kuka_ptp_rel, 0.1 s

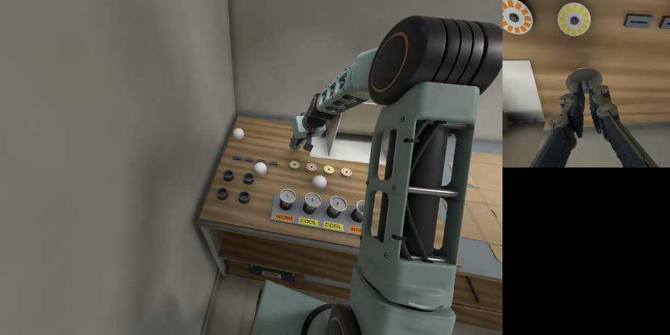R joints -11 41 6 96 9 18 -22, 648 197 107, 39 21 -89, -47 88 0, 8. Torso joints 381. Base. Camera -8 161 693, 61 22 -77, 34 -94 0

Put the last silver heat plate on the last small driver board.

PTP_REL {A1 3.48, A2 -2.64, A3 2.33, A4 4.40, A5 0.21, A6 -1.43, A7 -2.51}
GRIP(5.7)
